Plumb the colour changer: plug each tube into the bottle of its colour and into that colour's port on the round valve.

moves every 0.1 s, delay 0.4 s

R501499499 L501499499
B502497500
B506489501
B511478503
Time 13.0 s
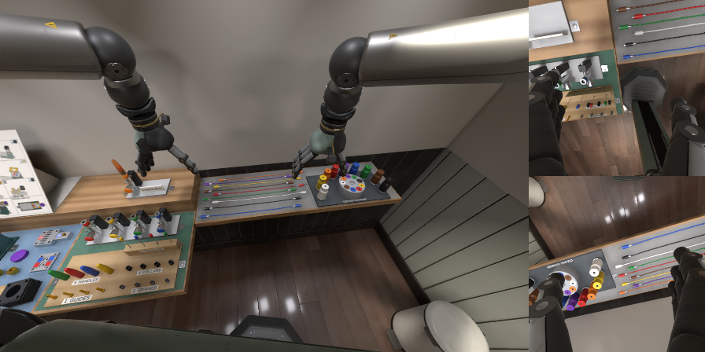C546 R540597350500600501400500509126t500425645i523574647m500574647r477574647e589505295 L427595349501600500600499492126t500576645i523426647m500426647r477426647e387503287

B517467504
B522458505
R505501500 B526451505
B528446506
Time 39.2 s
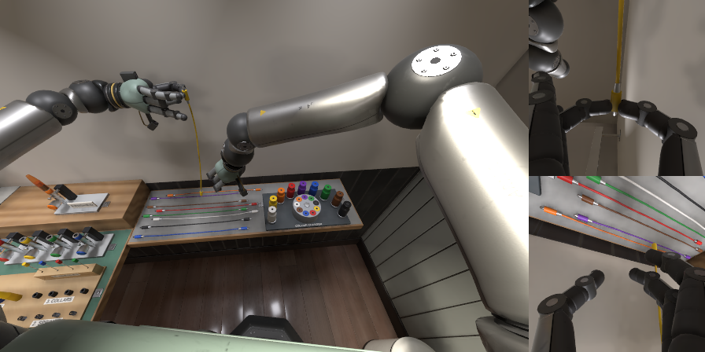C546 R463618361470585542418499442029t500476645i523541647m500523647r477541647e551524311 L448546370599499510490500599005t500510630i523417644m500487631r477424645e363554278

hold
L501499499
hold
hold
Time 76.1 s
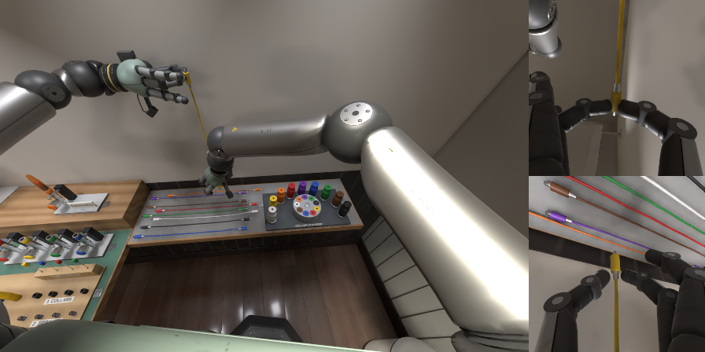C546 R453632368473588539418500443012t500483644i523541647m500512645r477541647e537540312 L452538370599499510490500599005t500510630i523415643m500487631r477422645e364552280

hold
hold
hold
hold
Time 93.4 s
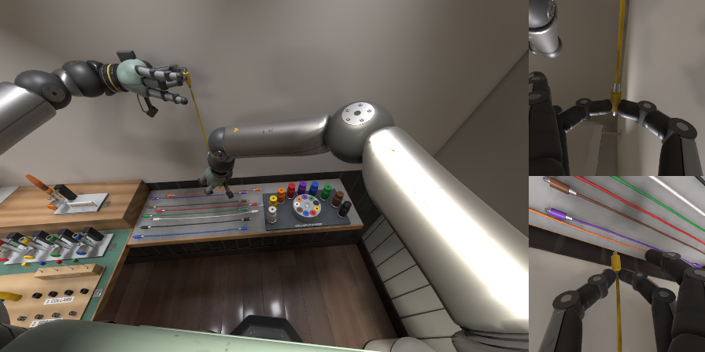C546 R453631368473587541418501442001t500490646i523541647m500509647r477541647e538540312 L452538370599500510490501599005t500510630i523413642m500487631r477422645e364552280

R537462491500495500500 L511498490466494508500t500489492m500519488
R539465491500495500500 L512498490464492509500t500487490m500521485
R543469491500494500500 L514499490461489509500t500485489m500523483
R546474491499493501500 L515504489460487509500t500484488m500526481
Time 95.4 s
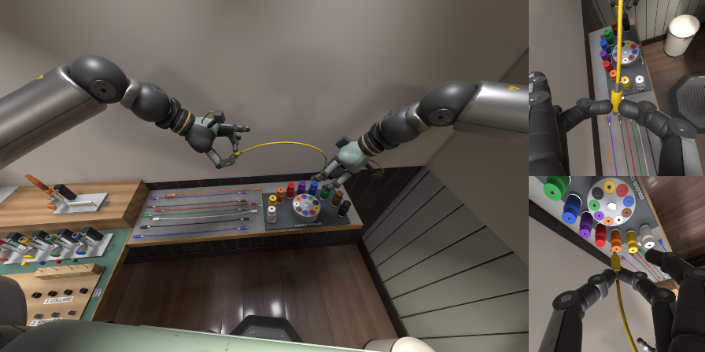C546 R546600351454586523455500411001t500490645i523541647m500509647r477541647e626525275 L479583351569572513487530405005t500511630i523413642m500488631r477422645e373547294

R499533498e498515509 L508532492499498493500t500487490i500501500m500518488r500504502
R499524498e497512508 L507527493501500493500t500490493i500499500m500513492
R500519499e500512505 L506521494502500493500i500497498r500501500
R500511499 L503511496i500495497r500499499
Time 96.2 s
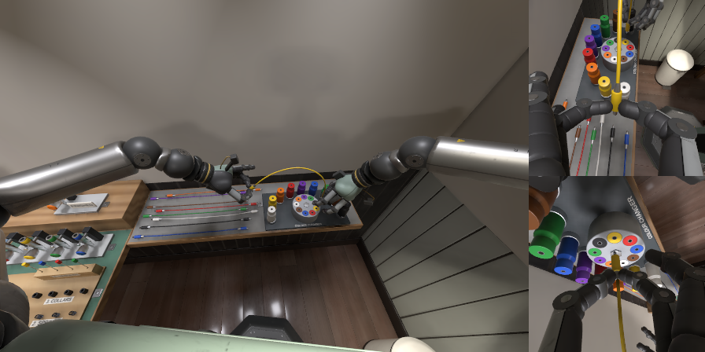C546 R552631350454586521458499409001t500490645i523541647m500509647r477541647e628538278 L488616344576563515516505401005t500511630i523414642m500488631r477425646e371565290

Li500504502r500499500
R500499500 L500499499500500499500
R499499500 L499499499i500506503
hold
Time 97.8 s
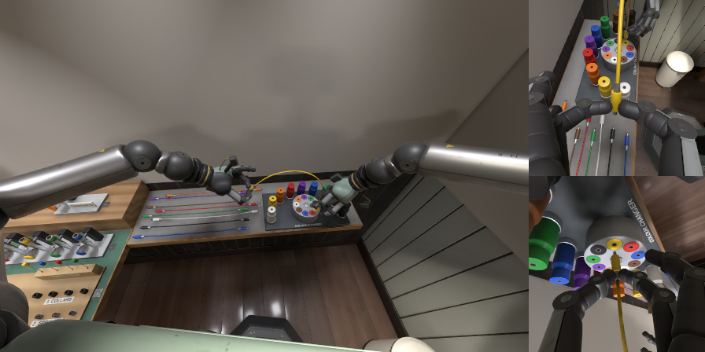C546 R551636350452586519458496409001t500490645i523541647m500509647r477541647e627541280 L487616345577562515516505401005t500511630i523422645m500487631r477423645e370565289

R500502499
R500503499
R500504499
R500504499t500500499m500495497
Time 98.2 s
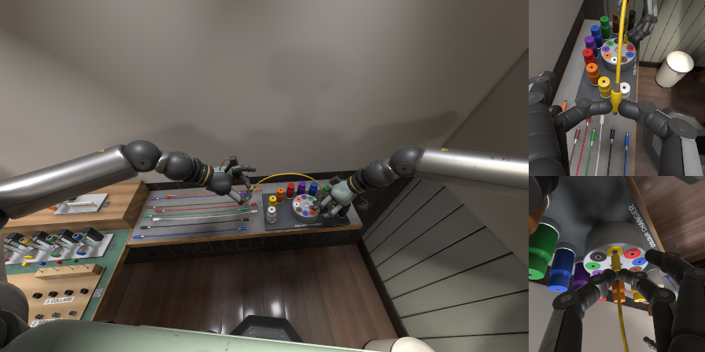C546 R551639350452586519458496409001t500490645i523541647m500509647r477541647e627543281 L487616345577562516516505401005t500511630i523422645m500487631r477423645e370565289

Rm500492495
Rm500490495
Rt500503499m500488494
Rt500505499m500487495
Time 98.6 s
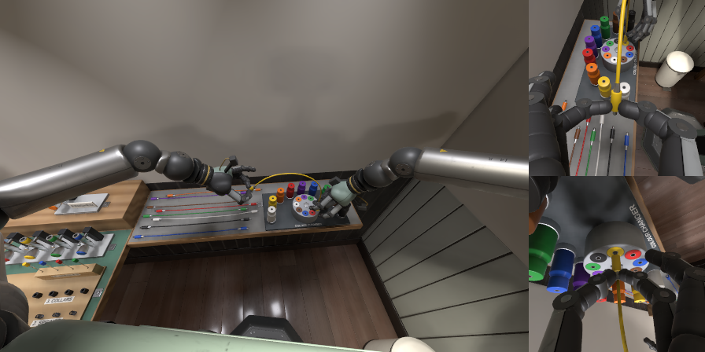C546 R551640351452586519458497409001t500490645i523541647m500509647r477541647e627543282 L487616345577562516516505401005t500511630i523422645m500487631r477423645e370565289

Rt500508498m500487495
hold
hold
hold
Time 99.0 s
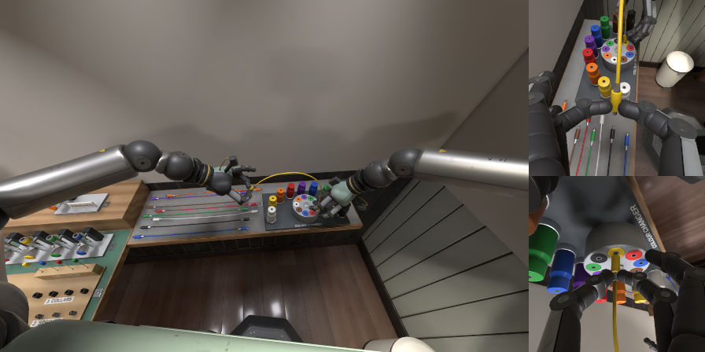C546 R551640351452586519458497409002t500487645i523541647m500507645r477541647e626544282 L487616345577562515516505401005t500511630i523422645m500487631r477423645e370565289

hold
R501506496
R501509494
R501512494t500504499m500499500
R502514495t500506498m500498500
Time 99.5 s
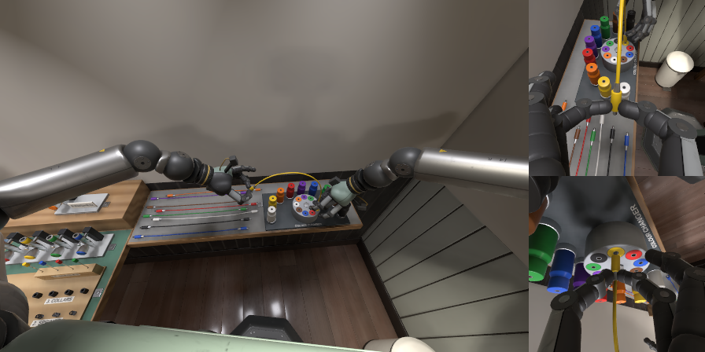C546 R551640351452586519458497409002t500488646i523541647m500507645r477541647e626544282 L487616345577562516516505401005t500511630i523422645m500487631r477423645e370565289

R502516495t500508497m500497500
R502517496t500509497m500494499
Rt500509498m500490498
Rt500509498m500488498
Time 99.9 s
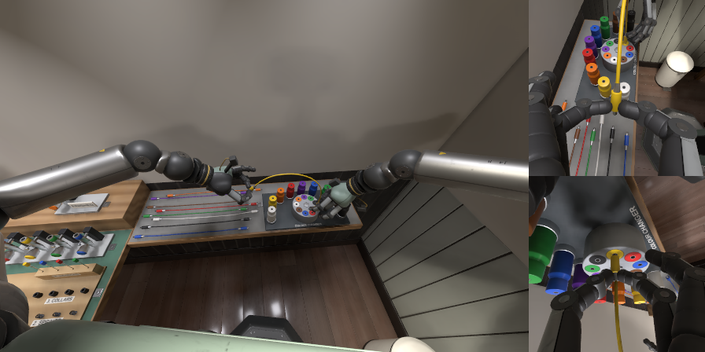C546 R551641351451585520458498409002t500488645i523541647m500508646r477541647e627544282 L487616345577562516516505401005t500511630i523422645m500487631r477423645e370566290

R501509495
R500506495
R500505496
R500504497
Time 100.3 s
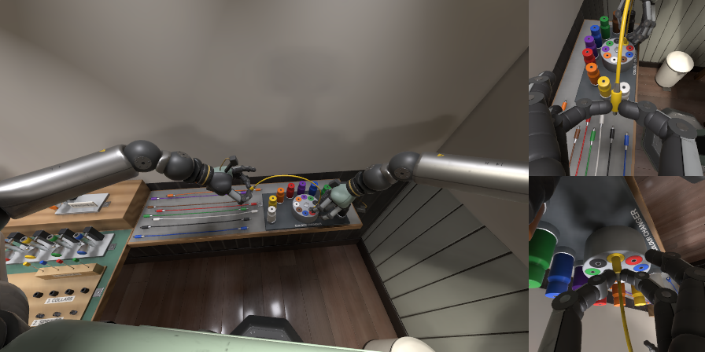C546 R552642351451585520458497409002t500491645i523541647m500511647r477541647e627545282 L488616345577562516516505401005t500511630i523422645m500487631r477423645e371566290

R500503497
hold
R500504497t500500499m500496497
Rt500501498
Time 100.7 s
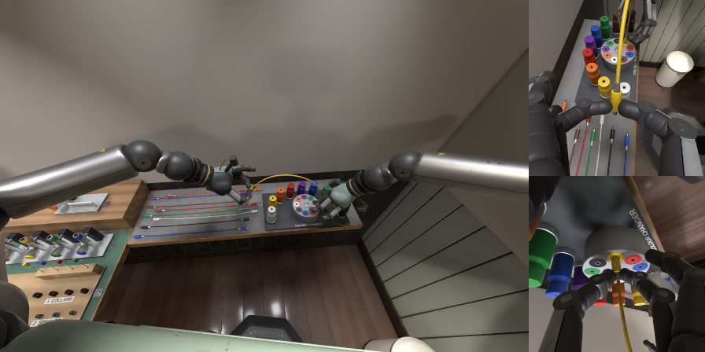C546 R552641350452585520458497409002t500490646i523541647m500510648r477541647e627545281 L488616345577562515516505401005t500511630i523422645m500487631r477423645e371566289

Rt500490499m500508499
Rt500486498
Rt500487498m500510500
Rt500484499m500511501
Rt500494501m500507501
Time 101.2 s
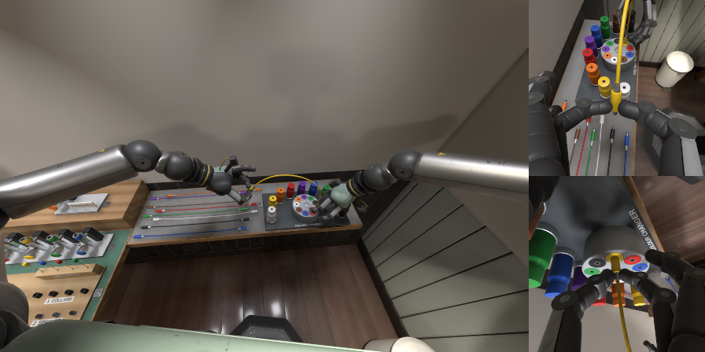C546 R551642350452585519458497409004t500488645i523541647m500510647r477541647e627545281 L487616345577562516516505401005t500511630i523422645m500487631r477423645e370565289

Rt500499501m500503500
Rt500503501
hold
hold
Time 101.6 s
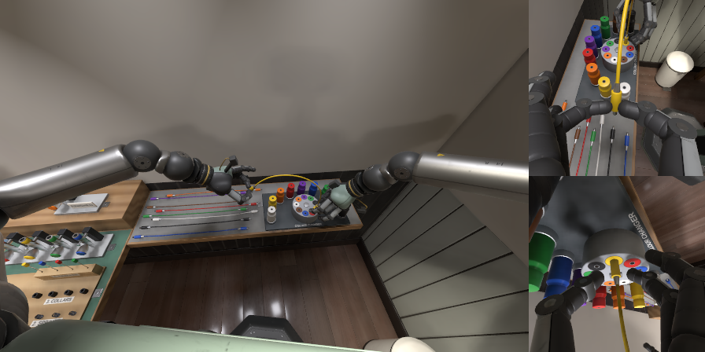C546 R551643349452586519458496409030t500473644i523541647m500521647r477541647e627545281 L487616345577562515516505401005t500511630i523422645m500487631r477423645e370565289

Rt500501500
Rt500501500
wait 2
R503489497e500493498
R508478495e505488491
R515467493499501501500e510486483
R520460491499502501500e513486477
R523456490499503501500e514486473
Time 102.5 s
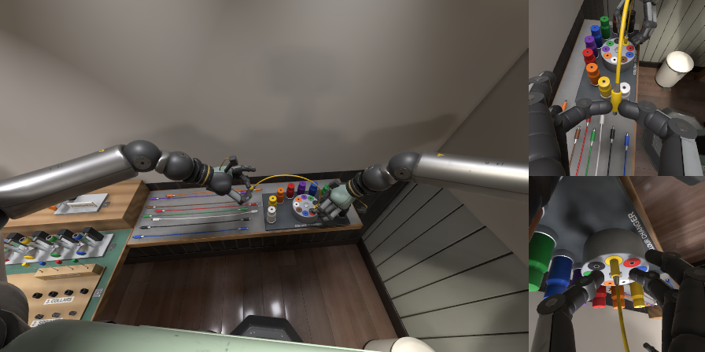C546 R551642350452586519458496409030t500475645i523541647m500523647r477541647e627545281 L487616345577562516516505401005t500511630i523422645m500487631r477423645e370565289

R525456489499503501500e513488472
R525456489498503502500e511489473
R522455489498505502500
R511455486496510504500
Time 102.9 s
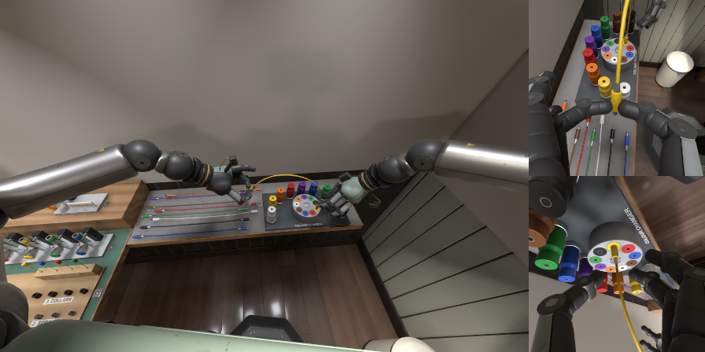C546 R558629347452585519457495410029t500475645i523541647m500523647r477541647e631539273 L487616345577562515516505401005t500511630i523422645m500487631r477423645e370565289

R497458482494515506500 Lm500513493
R480468480493519508500
R464479480492522509500
R456487481491524509500
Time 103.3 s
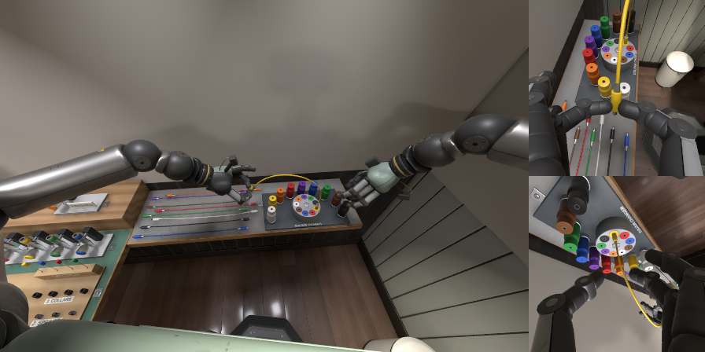C546 R568610343451585521451493413029t500475645i523541647m500523647r477541647e637535260 L487616345577562515516505401005t500511630i523422645m500487631r477423645e370565289

R452490483491524510500e497493506
R451494486492523510500
R450498488492522509500
R449502491492521509500
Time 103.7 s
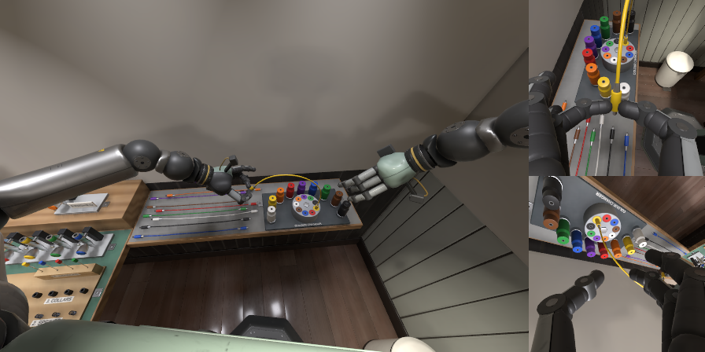C546 R561596335448581526431478431029t500475645i523541647m500523647r477541647e640536252 L487616345577562515516505401005t500510630i523422645m500487631r477423645e370565289

R448505494493519508500
R449507496494518508500e469481546
R449507496494518508500
R450507496494517507500
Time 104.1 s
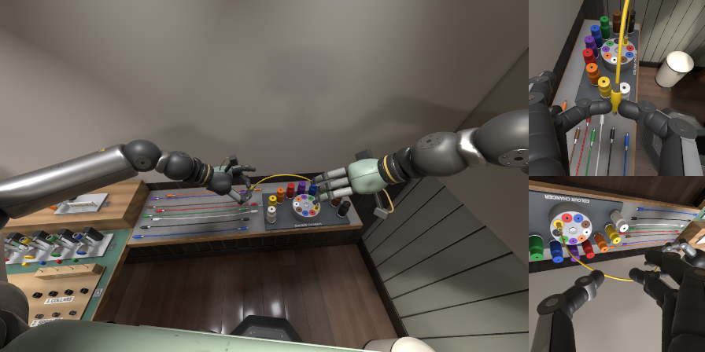C546 R542593330448578534417463458029t500475645i523541647m500523647r477541647e637532258 L487616345577562515516505401005t500510630i523422645m500487631r477423645e370565289

R450508498494517507500
R459510508496514506500e452492540
R470511518497509504500
R483512523498505502500
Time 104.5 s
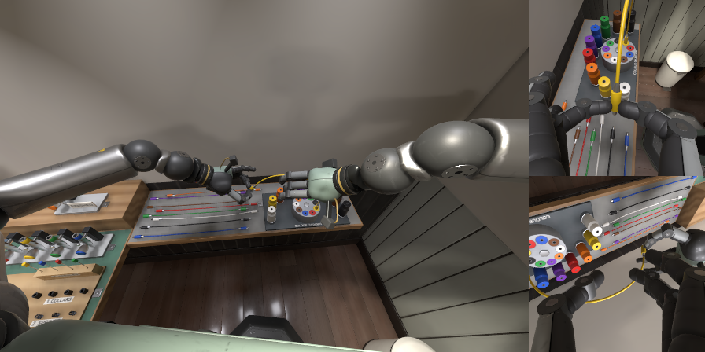C546 R517596328450575542415449490029t500475645i523541647m500523647r477541647e624523278 L487616345577562515516505401005t500510630i523422645m500487631r477423645e370565289

R491513524
R495512519
R495510512
R497505505
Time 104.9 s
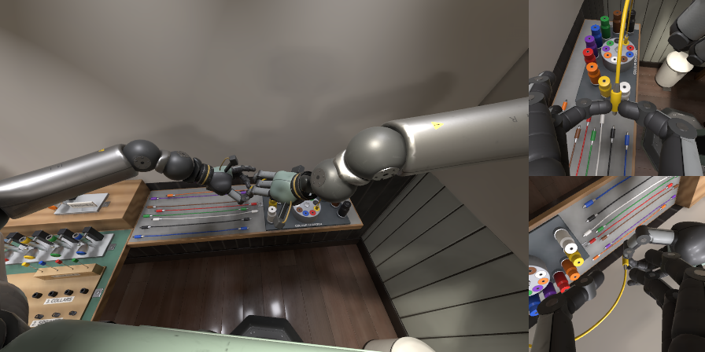C546 R499601332453575547419442511029t500475645i523541647m500523647r477541647e604520296 L488616345577562516516505401005t500510630i523422645m500487631r477423645e371565289

R499501500
hold
hold
hold
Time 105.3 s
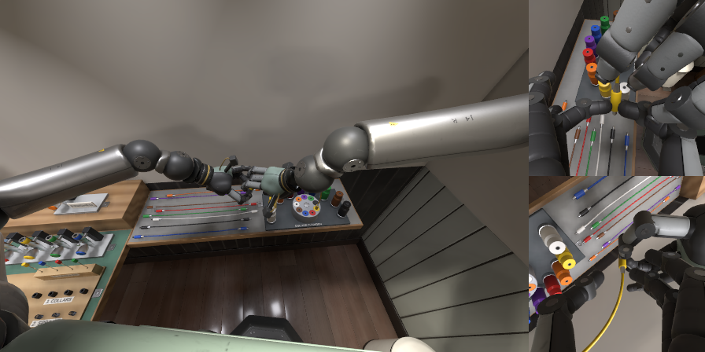C546 R495606340453575547420441513029t500475645i523541647m500523647r477541647e599525300 L487616345577562516516505401005t500510630i523422645m500487631r477423645e370565289

hold
R502500498
hold
hold
R501499499
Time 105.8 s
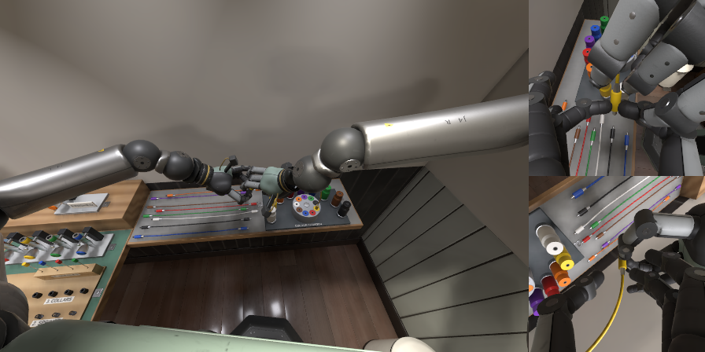C546 R495607341453575547420441512029t500475645i523541647m500523647r477541647e599525301 L487616345577562516516505401005t500510630i523422645m500487631r477423645e371565289

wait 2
R497500502
R493500506499499500500
R492501507e490500505
R493503507
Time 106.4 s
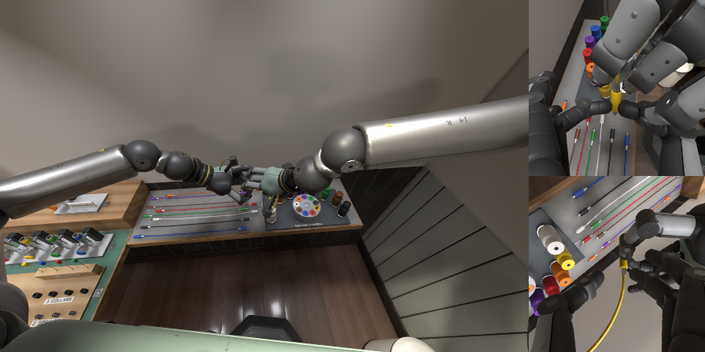C546 R495607341453575547420441513029t500475645i523541647m500523647r477541647e599526301 L488616345577562515516505401005t500510630i523422645m500487631r477423645e371565289

R496503505
R499501502
R501500500
hold
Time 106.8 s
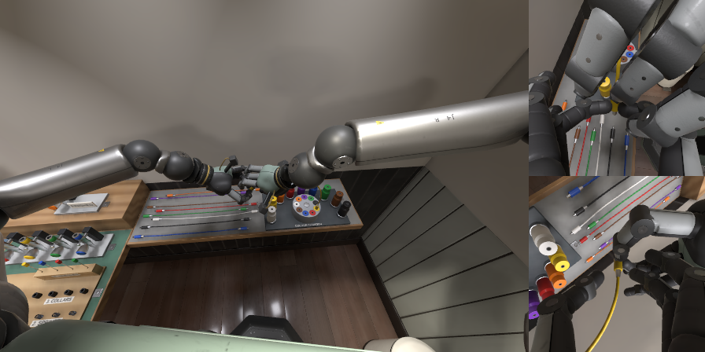C546 R492608343452575546420442512029t500475645i523541647m500523647r477541647e597526302 L488616345577562515516505401005t500510630i523422645m500487631r477423645e371565289

hold
hold
R501499499499500500500
R501499498
hold
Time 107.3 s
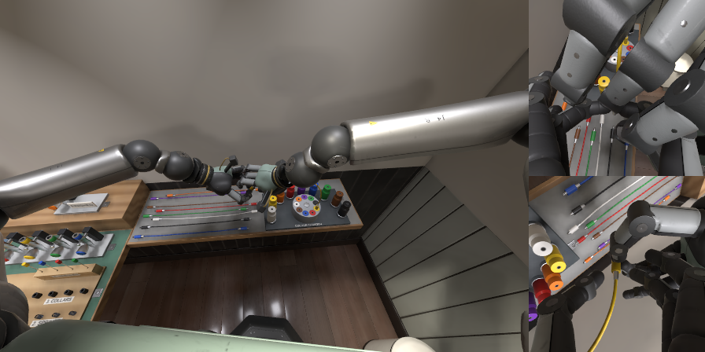C546 R491609345452575546420442512029t500475645i523541647m500523647r477541647e595526303 L488616345577562516516505401005t500510630i523422645m500487631r477423645e370565289

hold
hold
Rt500515500m500490500
hold
Rm500489499
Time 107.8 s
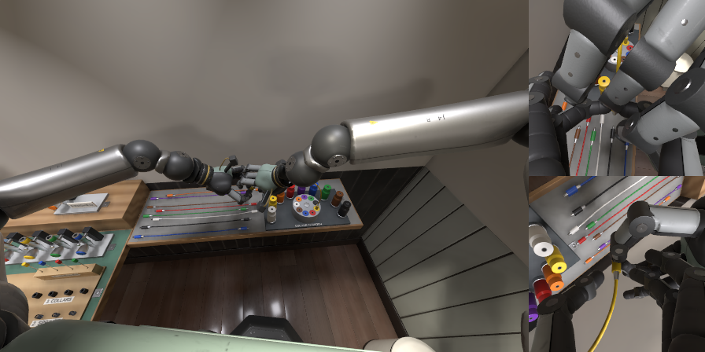C546 R491609345452575545420442513029t500475645i523541647m500523647r477541647e595526303 L488616345577562516516505401005t500510630i523422645m500487631r477423645e371565289

Rm500490498
Rt500504500
Rt500505499m500495499
Rt500507499m500492498
Rt500508498m500489497
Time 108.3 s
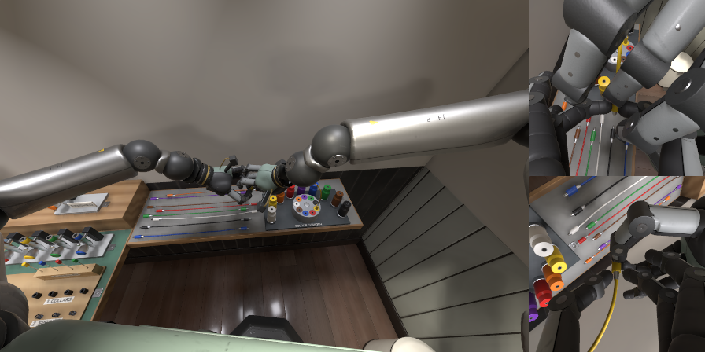C546 R491609345452576545420442513009t500487645i523541647m500514647r477541647e595526303 L488616345577562515516505401005t500510630i523422645m500487631r477423645e371565289

Rt500509497m500487496
Rt500509496m500486495 Lm500514491
Rt500509495m500484493
Rt500510493m500484492
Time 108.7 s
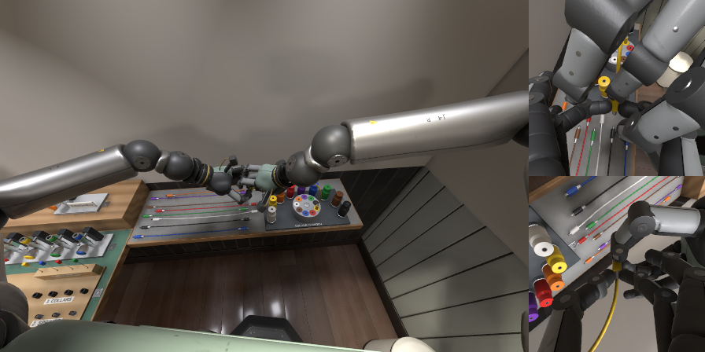C546 R491609345452576545420442513003t500489646i523541647m500510647r477541647e595526303 L487616345577562516516505401005t500510630i523422645m500487631r477423645e371565289

hold
hold
hold
hold
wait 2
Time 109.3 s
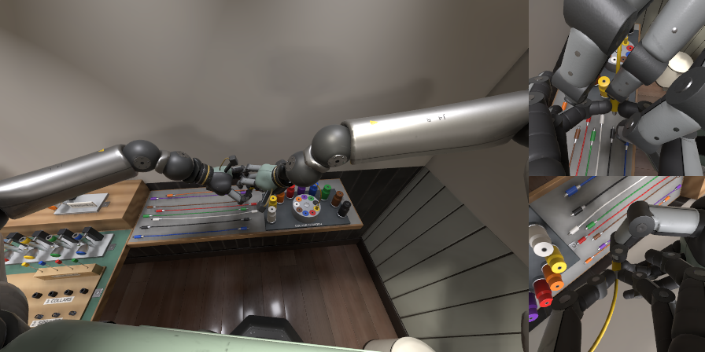C546 R491609345452575545420442513001t500489644i523541647m500508646r477541647e595526303 L488616345577562515516505401005t500510629i523422645m500487631r477423645e371565289

hold
Rt500503501m500497498 Lt500495497m500508496
Rt500504501m500496497 Lt500499500m500501500
Rt500506502m500495497 Lt500501500m500499500
Rt500508500m500492496
Rt500509498m500489495 Lt500502500m500498500
Rt500509495 Lt500502500m500498500
Lt500506500i500498499m500494500r500498499
Lt500509499i500487493m500493499r500487493
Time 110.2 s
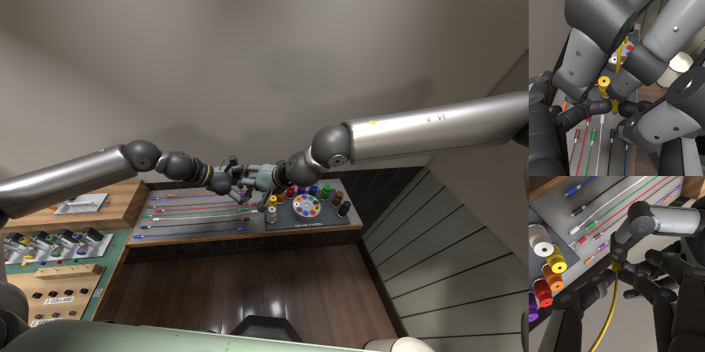C546 R491609345452576545420442513002t500489646i523541647m500509646r477541647e596526303 L487616345577562516516505401006t500510630i523422645m500487632r477423645e371565289

Rt500500497m500494499 Li500484491m500495499r500483491
Rt500499496m500492498 Li500485491m500499500r500484490
Rt500499496 Lt500502500i500488491m500502500r500488491
Rt500502496m500491497 Li500491492m500502500r500492493
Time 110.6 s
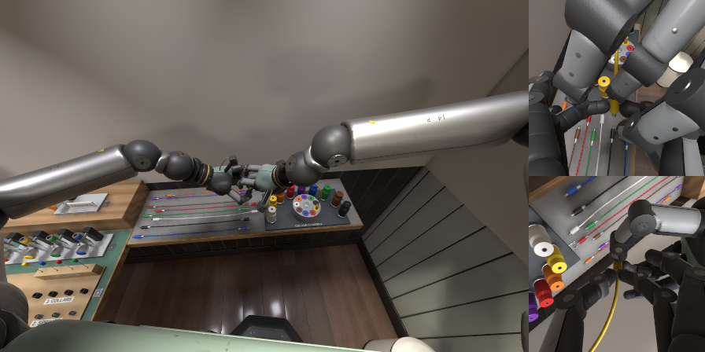C546 R491609345452576545420442513001t500490646i523541647m500509646r477541647e595526303 L487616345577562516516505401011t500513630i523422645m500484632r477423645e371565289

Rt500506497m500491497 Li500493494r500491492
Rt500511498m500492496
L496499498501501501500r500493494
L487497498502502502500r500496496
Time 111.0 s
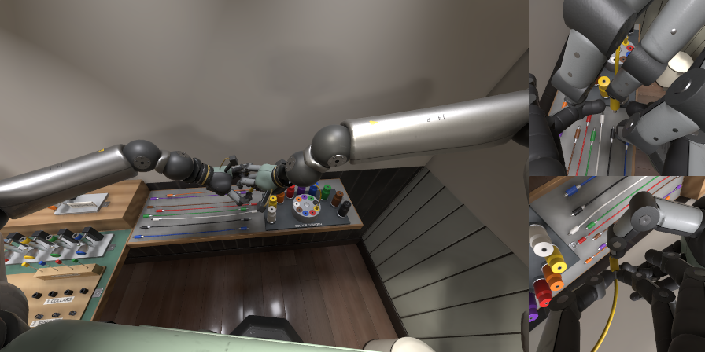C546 R491609345452575545420442513002t500487644i523541647m500507646r477541647e595526303 L488616345577562515516505401022t500520629i523405635m500480631r477406636e371565289

Rm500499499 L478496497504504503500r500496497
Rm500498497 L470496496506506505500r500499499
Rm500496497 L468497498509510508500
Rm500492496 L470498501513516512500
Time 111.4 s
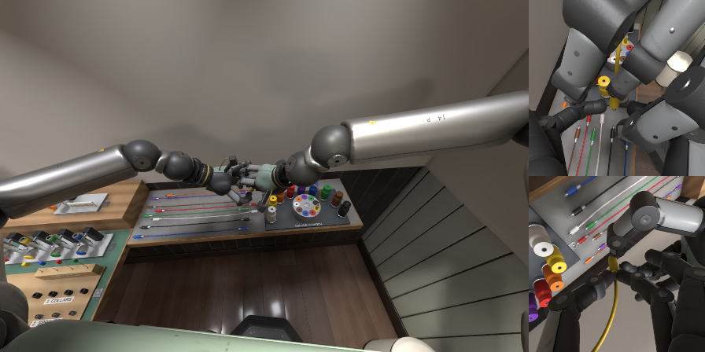C546 R491609345452575545420442513001t500488644i523541647m500506646r477541647e595526303 L487616345577562515516505401021t500520629i523398629m500481631r477401632e370565288

R504496500m500489496 L475500504517522515500
R510490501 L481502508519527518500e510487516
R515485503501497496500 L489503509519530519500e516485527
R516485506504492490500 L497502509519532519500
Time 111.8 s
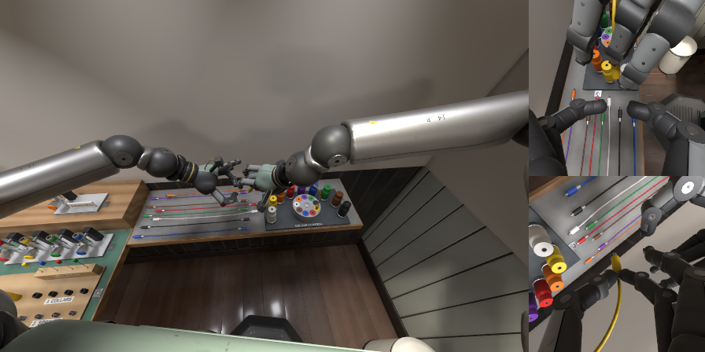C546 R491609345452575545420442513001t500492644i523541647m500511646r477541647e596526303 L475615344574566514505515401021t500520629i523398629m500481631r477397629e366561283

R515488509507488485500 L501504509517535518500
R513490510508486482500e487477498 L502505510515537518500
R512492510508486481500e483477499 L504507511514539518500e536478536
R512492509508486481500e483480499 L505509510512541517500e540468534
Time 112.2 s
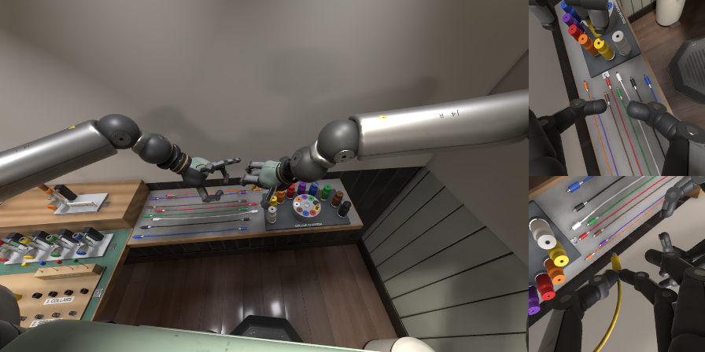C546 R494606345453576545419442512001t500492644i523541647m500510646r477541647e598524301 L466616346562578509468535412021t500520629i523398629m500481631r477397629e369556288

R513492509508486481500e483482498 L505510509510541515500e540463528
R514491510509486481500e483483497 L505509510509541512500e538470522
R512501509508487482500e483489500 L506510510508543509500e536482521
R510516507507488485500e484500507 L508513510506545508500e539489520
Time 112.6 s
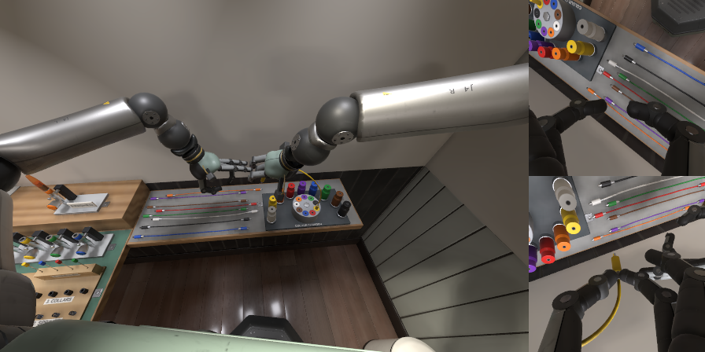C546 R500601350465582545407466488001t500492644i523541647m500510646r477541647e594515299 L466619351539592501416536460021t500520629i523398629m500481631r477397629e381549302

R507530505505492490500e487511512 L510515511505546507500e543492520
R504539502502497495500e490520515 L514517511503547506500e547494518
R501540499e492524515 L515518510502544505500
R501535498e495522513 L513518507501538504500
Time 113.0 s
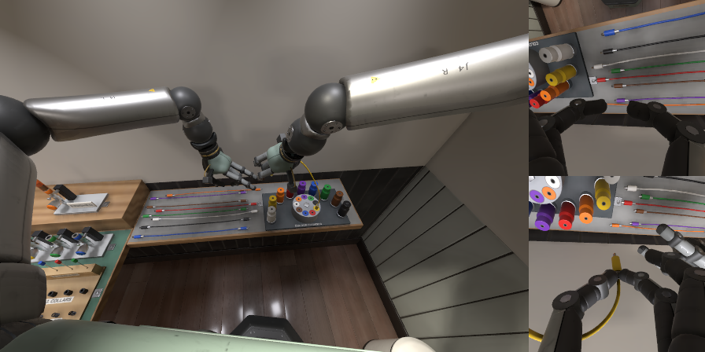C546 R506599355478584550406496466001t500492644i523541647m500510646r477541647e586508298 L467624356520598495405521524021t500520629i523398629m500481631r477397629e397536312

R500527497 L510519503500531502500
R499521497 L507523501500525500500e519514507
R500513498 L505526500501520499500
R500505499 L504527500501517498500
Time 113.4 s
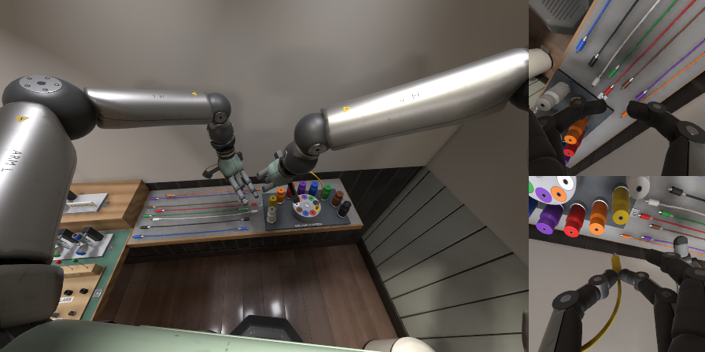C546 R508615356483584551409506459001t500492644i523541647m500510646r477541647e582514303 L472632361506599491441511580021t500520629i523398629m500481631r477397629e415533319

L504524499500513499500
L503517499500509499500
L502510499501505499500
L501504499501502500500
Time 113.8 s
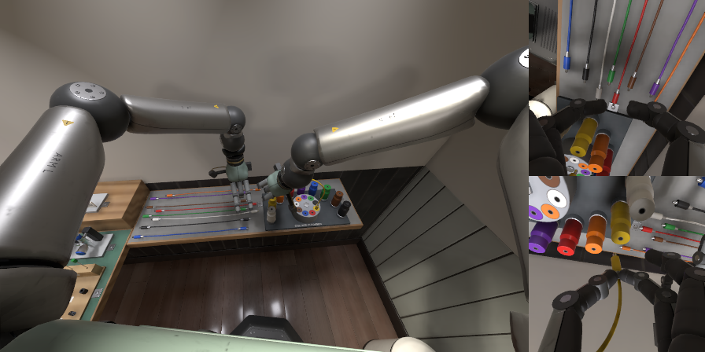C546 R508625356483584552409506460001t500492644i523541647m500510646r477541647e580520306 L475642362501599489477511597021t500520629i523398629m500481631r477397629e425537323

hold
hold
hold
hold
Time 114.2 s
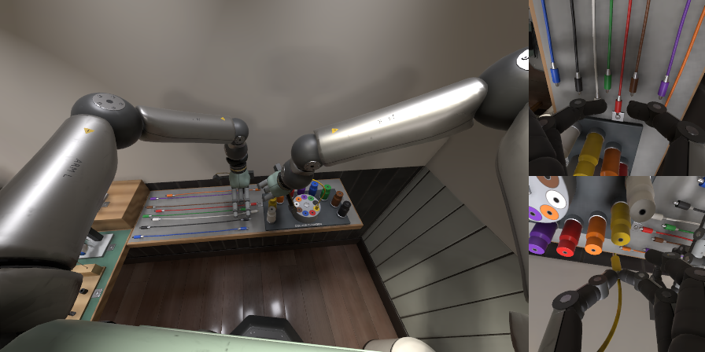C546 R508625356483584552409506460001t500492644i523541647m500510646r477541647e580521306 L476651362502599489492511599021t500520629i523398629m500481631r477397629e427542324

hold
R499499499
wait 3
R501505498492500507500
R501509498485500512500
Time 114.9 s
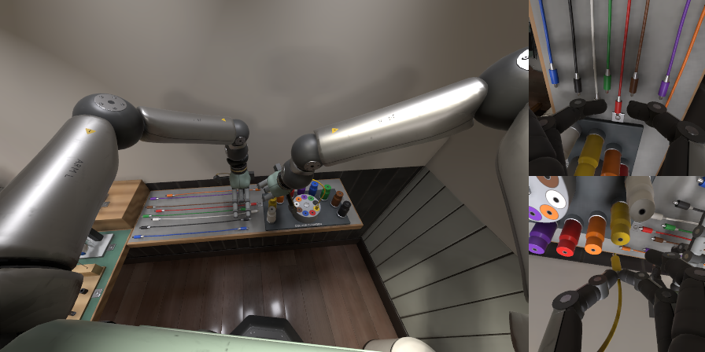C546 R508625356483584552409506460001t500492644i523541647m500510646r477541647e580521307 L477651362501599490492511599021t500520629i523398629m500481631r477397629e428542324

R502510499489500509500
R501508499
R499506498
R499504499
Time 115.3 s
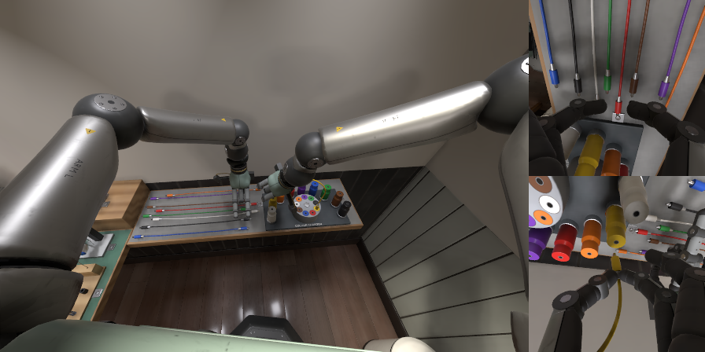C546 R508626356478586545409497460001t500492644i523541647m500510646r477541647e583522306 L477651363501599490492510599021t500520629i523398629m500481631r477397629e428542324

R500503499
R501504498
R501505498e497502502
R501505499m500494499e497502502
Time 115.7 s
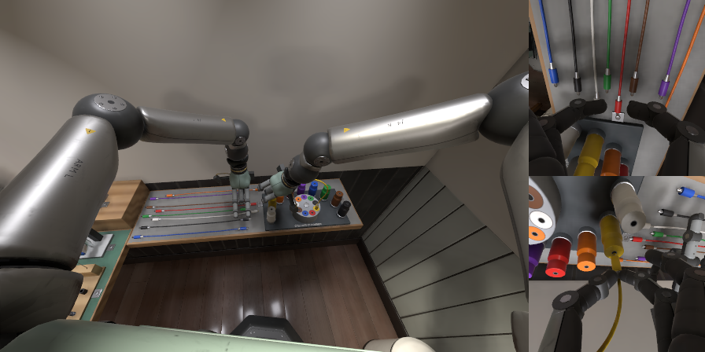C546 R507630356473588539409490460001t500492644i523541647m500510646r477541647e588527306 L477651362501599490492511599021t500520629i523398629m500481631r477397629e428542324

R501504499499500500500m500492498e499503501
hold
Rm500490497
hold
